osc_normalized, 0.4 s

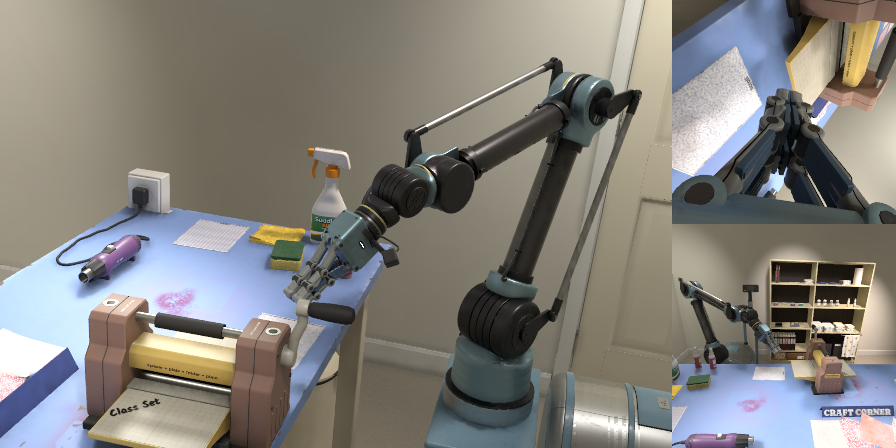R 577 450 119, 49 63 -61, 37 48 80, 0. Camera 230 1612 709, 23 -91 -36, -96 -27 7

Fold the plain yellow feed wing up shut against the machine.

[0.264, 0.083, -0.169, 0.002, 0.002, -0.012, 1.00]
